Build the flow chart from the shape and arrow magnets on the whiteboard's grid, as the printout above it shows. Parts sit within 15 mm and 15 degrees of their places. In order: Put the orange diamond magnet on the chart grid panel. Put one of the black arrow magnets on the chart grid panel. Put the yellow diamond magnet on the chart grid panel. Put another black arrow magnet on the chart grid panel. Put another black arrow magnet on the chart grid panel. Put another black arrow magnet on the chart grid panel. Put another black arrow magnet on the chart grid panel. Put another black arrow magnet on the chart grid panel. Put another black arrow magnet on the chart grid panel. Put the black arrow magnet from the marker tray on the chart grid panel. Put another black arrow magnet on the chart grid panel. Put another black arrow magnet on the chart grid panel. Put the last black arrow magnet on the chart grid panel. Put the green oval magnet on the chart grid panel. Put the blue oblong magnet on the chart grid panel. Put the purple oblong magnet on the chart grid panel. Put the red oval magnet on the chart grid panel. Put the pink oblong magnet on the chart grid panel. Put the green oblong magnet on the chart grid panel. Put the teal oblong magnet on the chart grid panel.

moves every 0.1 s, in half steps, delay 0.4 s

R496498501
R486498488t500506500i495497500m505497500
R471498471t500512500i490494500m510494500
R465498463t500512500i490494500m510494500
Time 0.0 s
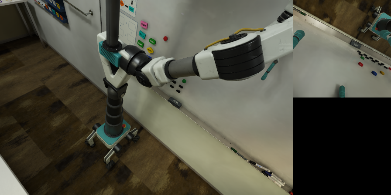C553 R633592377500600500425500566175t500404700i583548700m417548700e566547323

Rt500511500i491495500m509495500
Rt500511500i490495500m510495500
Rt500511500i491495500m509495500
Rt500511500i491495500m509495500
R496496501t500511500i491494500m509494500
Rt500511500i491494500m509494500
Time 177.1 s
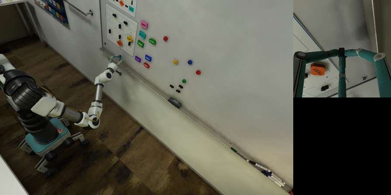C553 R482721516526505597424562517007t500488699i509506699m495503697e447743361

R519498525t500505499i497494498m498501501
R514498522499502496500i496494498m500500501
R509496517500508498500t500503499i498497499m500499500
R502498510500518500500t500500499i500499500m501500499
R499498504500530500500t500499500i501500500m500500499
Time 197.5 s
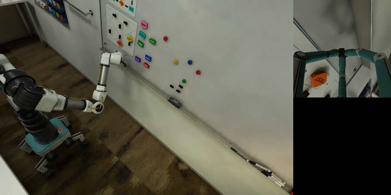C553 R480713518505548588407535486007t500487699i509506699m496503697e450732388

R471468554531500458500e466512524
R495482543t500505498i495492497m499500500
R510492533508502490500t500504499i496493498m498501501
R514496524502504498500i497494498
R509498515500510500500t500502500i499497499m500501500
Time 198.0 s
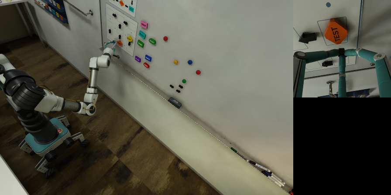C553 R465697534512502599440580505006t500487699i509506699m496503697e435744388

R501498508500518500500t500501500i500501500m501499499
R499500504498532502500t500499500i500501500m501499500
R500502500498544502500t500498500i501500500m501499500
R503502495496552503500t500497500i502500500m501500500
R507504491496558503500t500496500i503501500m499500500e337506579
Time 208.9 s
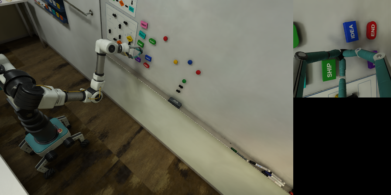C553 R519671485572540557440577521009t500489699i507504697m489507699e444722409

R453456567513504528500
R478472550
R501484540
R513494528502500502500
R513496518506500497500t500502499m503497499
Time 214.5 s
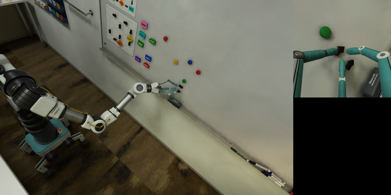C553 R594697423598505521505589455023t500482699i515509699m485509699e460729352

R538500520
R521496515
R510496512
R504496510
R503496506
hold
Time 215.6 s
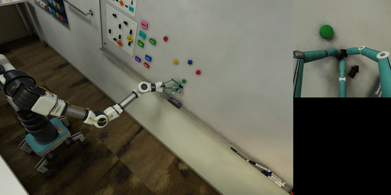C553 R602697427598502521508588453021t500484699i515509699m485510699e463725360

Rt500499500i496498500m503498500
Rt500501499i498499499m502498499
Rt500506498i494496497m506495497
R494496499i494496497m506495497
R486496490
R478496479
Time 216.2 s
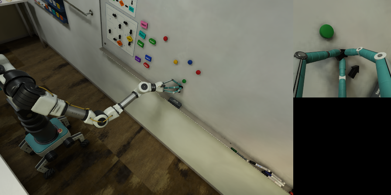C553 R602697428598502521508588453012t500488699i510506699m489507699e463725360

R470496467t500504499i501501501m503497499
R470494469t500503500i501501501
R478494479
Rt500502500m502496499
R493496497t500502499
hold
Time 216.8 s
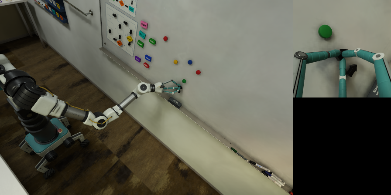C553 R600698425598502521508588453007t500489698i506503697m490507698e462726357

hold
hold
hold
R498496498
hold
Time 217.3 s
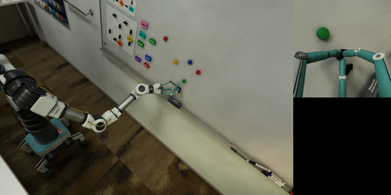C553 R598697423598502521508588453008t500488699i506504698m489507699e462727353

hold
R473490511515494504500e489514504
R446484526534488508500
R407476549560478516500
R382470569579470523500
R369466586591464531500e449558521
R366464594594462538500e446556538
R367464600593462545500
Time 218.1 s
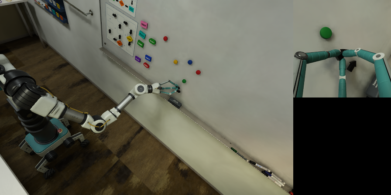C553 R594697425597503525507593463008t500488699i506504698m489507699e460729353

R370464602592462549500
R372464604589462556500e453536569
R372464604586462560500e453532577
R372464606580460565500e452524587
R372464606577460568500e451518592
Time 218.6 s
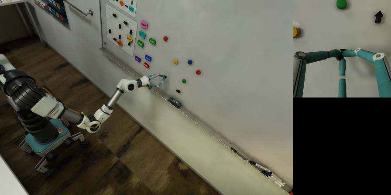C553 R570691442588502547488598517008t500488699i506504698m489507699e450740357

R372464606572460573500e450510600
R372464606568460577500e447504605
R374462605563460580500e446494611
R374464605560460585500e443486614
R375464607554460588500e441476616
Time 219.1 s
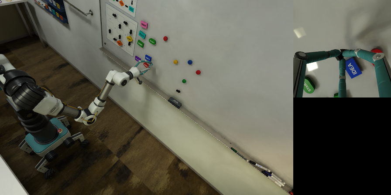C553 R541684466569502572438553558008t500488699i506504698m489507699e440747373

R375466609548460591500e437468617
R377464611542460592500e437458617
R380464612537460593500m502495499e442452608
R392466612530462592500e465454581
R405470608523464585500e487460555
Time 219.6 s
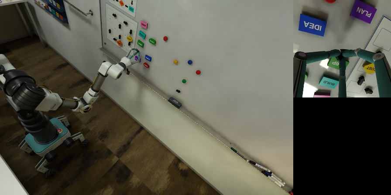C553 R514678488546501589412483545008t500488699i506504698m489507699e427746396

R427474592516472570500e507470531
R448480576512478555500e508474525
R477486557506488533500e510476521
R499492543
R511496529
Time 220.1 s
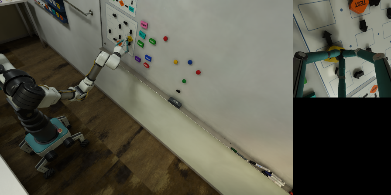C553 R490671511520500598435425513009t500488699i506504698m488506699e416737416

R511498518500504500500m502498499
R506500511500512500500t500501500m501499500e496504499
R501500506500522500500t500499500m499500500e486516492
R501500504500536500500t500499500i501501500m498500500e477524486
R502500500500548500500t500498500i501501501m498501500e467528487
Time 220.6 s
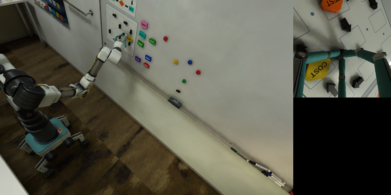C553 R487670522513500599451413507009t500488699i506504698m488506699e418733420

R501498496500554500500t500497500i501500501m498501500e460526493
R503498493500556498500t500494500i503502501m495503500e457520499
R503498493502550498500t500492500i506504501m493504500e464512502
R501498496502542498500i506503501m495503500e470506503
R500498498502528498500i504502501
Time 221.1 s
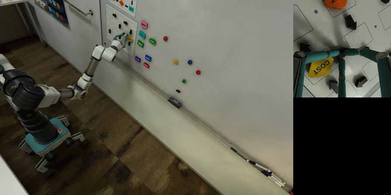C553 R488670521532501595453413516016t500486699i512507698m487507699e415736418

Rt500498500
R502498502500508500500i501501502
Ri500501502
hold
Ri499501502
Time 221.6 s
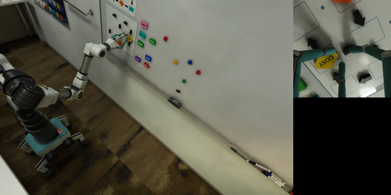C553 R489670519557500582459413528034t500477699i522512698m480511699e408739418

R505498507i498500502e510498500
R506498511e518498497
R508498513t500501500i497501502e525496494
R509496515i497501502e530494495
R477474476e515502491
R416436405i497503502
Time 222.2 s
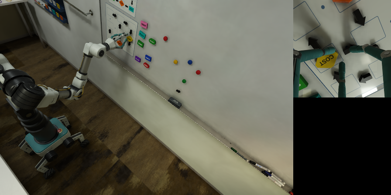C553 R489669519558500582460413529035t500476699i523512699m480511699e407739418

R360402336499504496500t500501500i497502501m501500500
R389422316484508478500t500505500i496497499m504498500
R480478349465514453500
R575536394446520434500t500502499i494495498m503498499
R619558414436522424500t500501500i500499499m501500500
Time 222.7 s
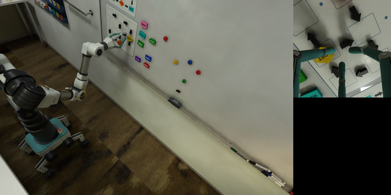C553 R484665513558501581460413529033t500477699i519513701m480511699e411739416

R628558417432522423500i501500500e623522334
R628558419430524425500m500500501
R628560421426524428500
R629560423425524430500
R628560421421524433500
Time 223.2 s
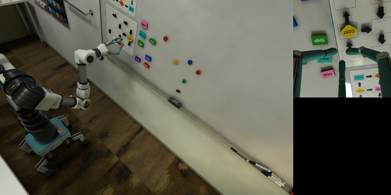C553 R487663485567499575438444555023t500481699i515508699m484510699e423746400

R629562423420526435500
R629560423418526437500
R629560423416526439500
R629560423415526442500
R629560423413526446500
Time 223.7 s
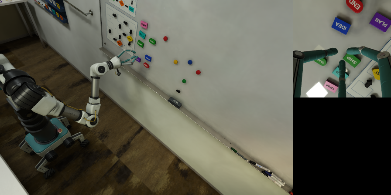C553 R515676469578498563438512577024t500482699i516509699m484509700e444744367

R631560422412526448500
R631560422411526453500
R631558422407528455500
R631558422405528458500
R631558422406528462500
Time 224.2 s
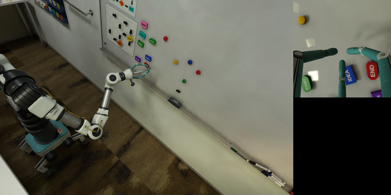C553 R542689453587496549470575559024t500482699i516509699m484509700e456732341

R631558422405528466500
R625556425409526469500
R614552433414526474500
R596542443428522480500
R573532455443518486500
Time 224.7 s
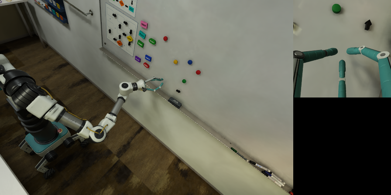C553 R570701437594495535505600502024t500482699i516509699m484509700e464719331

R546518472464510492500
hold
R503500495494502499500
hold
hold
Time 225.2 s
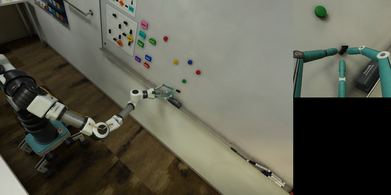C553 R592711424597493522517585450024t500482699i516509699m484509700e468714335

R496496501
hold
hold
R496494503
hold
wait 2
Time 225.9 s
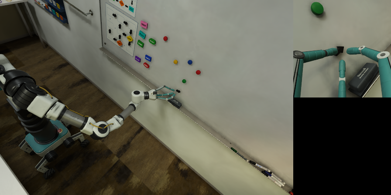C553 R594712423598494521517582445024t500482699i516509699m484509700e468713336

R519496507495500495500
R537496516492500491500
R544498521
R536496522
R521494517
R510494510
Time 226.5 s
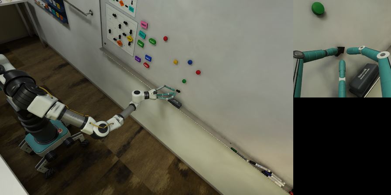C553 R595712424597493521518581445024t500482699i516509699m484509700e468713337

R503496508
R501496506
hold
Rt500498501
Rm498499500
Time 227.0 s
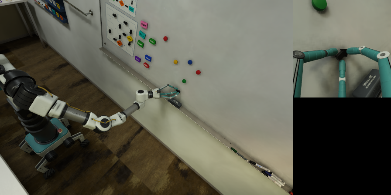C553 R602712427597491521520579443023t500483699i516509699m485510700e470714346

Rt500500501i498499500m501497500
Rt500503501i496498500m503497500
Rt500503501
Rt500503501i496498500m503497501
Rt500498500i496498500m499499500
Rt500501500i497498499m502497499
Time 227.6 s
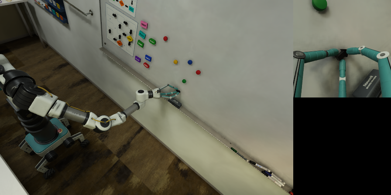C553 R602712428597490521520579443019t500485699i515508699m486509699e470714347

Rt500506498i493496497m507494497
hold
R498496500t500506498m508494497
R493496495
R485496486
R475496474
R468496465i499499500m507495497
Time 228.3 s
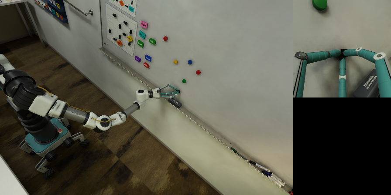C553 R602712428597491521520579443009t500489699i509505698m490507699e470714347

R473494472t500504499i503501501m504494498
hold
R491494495i501501501
Rt500503499i499499499m503495498
Ri498499499
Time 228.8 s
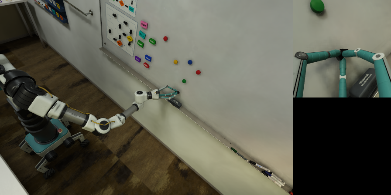C553 R599712424597491521520579443007t500489699i506504698m490508699e469714342

hold
hold
hold
R497496496
hold
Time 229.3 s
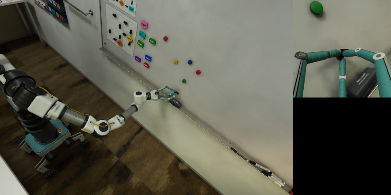C553 R598712423597491521520579443008t500489699i507504698m489507699e469713339

hold
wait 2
R471492511515492504500
R446488526534482508500
R409482548560470518500
R384478569580460527500
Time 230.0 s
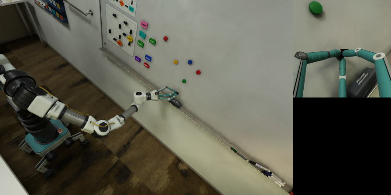C553 R598712422597491521520579443008t500489699i507504698m489507699e469713338

R371476585594454536500
R368476594597452542500
R369474598596452548500t500505499i499499500m505494498
R371476600592452553500t500505498i498498499
R374474601590452559500t500506498i497498499m506493497
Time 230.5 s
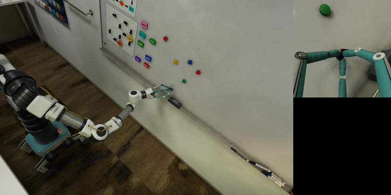C553 R584710431594492534517595475008t500489699i507504698m489507699e467715332

R374474601586452564500i497498499m507492497
R374474603583452571500
R374474603578454576500
R374474603573454579500t500506498
R376476603569454583500t500505498i499500500m505493497
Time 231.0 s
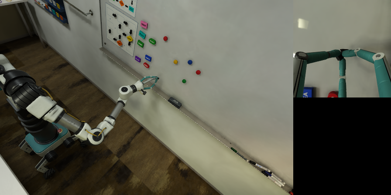C553 R557706452580494559478590538007t500489699i506503697m489507699e460723329

R376476605564454586500t500504499i501501501m504494498
R376478605559456591500
R376476605553456594500
R377476607548456599500
R379476608542456602500
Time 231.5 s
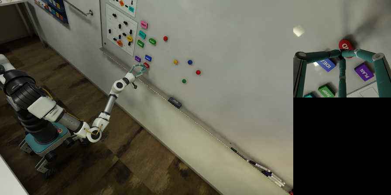C553 R531702474560496580426534557007t500489699i506503697m489507699e455732336

R381476610536456603500
R393478610527460599500
R407480606522464590500
R427484592513470575500
R446488576508476557500e509488561
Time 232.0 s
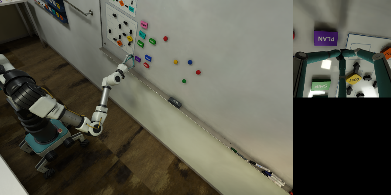C553 R505698497535498594414459531008t500489699i506503698m489507699e454735348

R475490555504486536500e508486547
R497492543
R511496529501500506500
R512496520500504502500t500503499m503495499
R506500511500512500500t500501500m501498500
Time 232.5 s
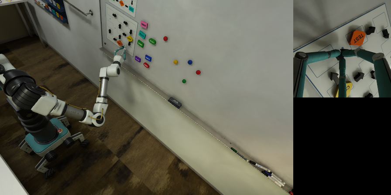C553 R487695516514500599446416507008t500489699i506503698m489507699e456734363

R501498508500522500500t500499500m500501500
R500500502500536498500i500500499m499501500
R502498498500548498500t500498500i501500500
R505498493500556500500t500497500i501500501m498501500
R506498489500558500500t500494500i504503501m495502499
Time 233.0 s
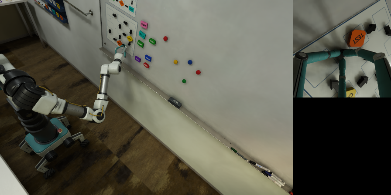C553 R489695521515500599451413507010t500489699i508504698m489507700e455733370

R506500489500554500500t500491500i508506501m492504499
R505500491500544500500i508506501m494503500
R501500496500530500500i506504501
R502500498i504503502
hold
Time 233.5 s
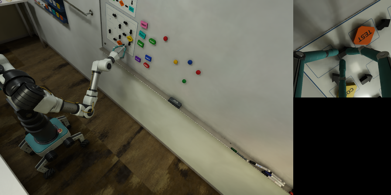C553 R490695519544500590455413522023t500482699i516509698m485510699e433747385

Ri502501502
Ri501501502
R502498502
R503498506i500500502
R506498509i500500502
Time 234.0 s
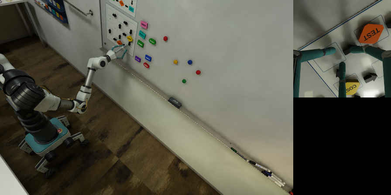C553 R491695518558500582459413529035t500477699i522513699m480512699e418751395

R508496513i500500502
R508494513
R480476477i501501503
R426442413
R368408350
R367398332489506484500t500494500i504502499m495502500
R432418376468510459500t500492500i506503498m493504500
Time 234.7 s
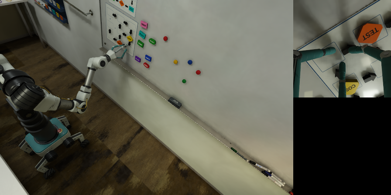C553 R491694518557500582459413528033t500477699i520511698m480512699e418750395

R504444432446514436500m494503500
R551456465434516422500t500497500
R563456475429518417500
R565456476427518417500
R564456481425518418500
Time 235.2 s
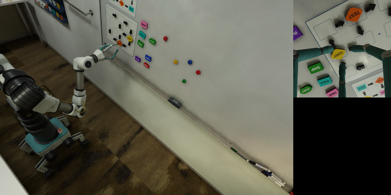C553 R474679494560500580451421537047t500470699i526515700m475515699e417754388

R564456481421516422500
R566456480420516425500
R565456478418516427500
R566458480416518427500
R564458481415518430500
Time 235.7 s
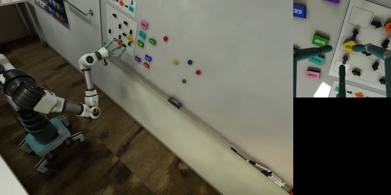C553 R488671489570500572429485569050t500469699i528516700m473516699e445741380

R564456481413518432500
R564456481411516434500
R565456478410518437500
R566456480408518439500
R566458480406518441500
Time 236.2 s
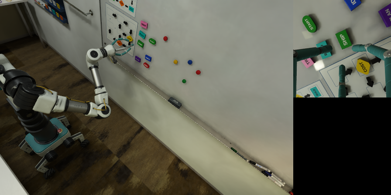C553 R502663485578500562450559563050t500469699i528516700m473516699e465720372

R564456481405518444500
R562458481406516449500
R558460484411516455500
R550464485422514461500
R539472489438510468500
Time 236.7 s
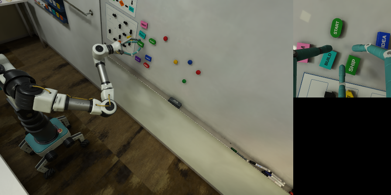C553 R516655480585499552492599515050t500469699i528516700m473516699e475700367

R527480491456506479500
R513488494476504488500
hold
hold
R496496501
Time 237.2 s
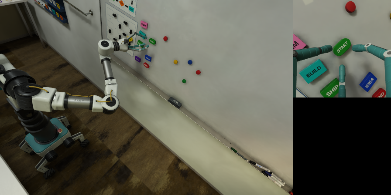C553 R528648477590499544520590460050t500469699i528516700m473516699e479685365

hold
hold
hold
R494498501
hold
R494498503
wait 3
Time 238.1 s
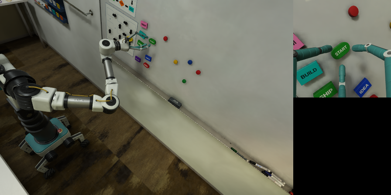C553 R529647476591499542522586454050t500469699i528516700m473516699e479683364

hold
R517496507498500498500
R537498514495500495500
R544498519
R536498520
R521496517
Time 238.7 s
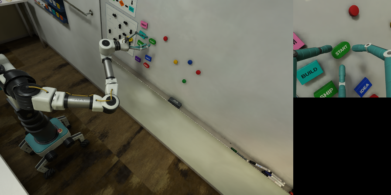C553 R529648477591499542522586454050t500469699i528516700m473516699e479683365

R510496512
R503496508
R501496504
hold
hold
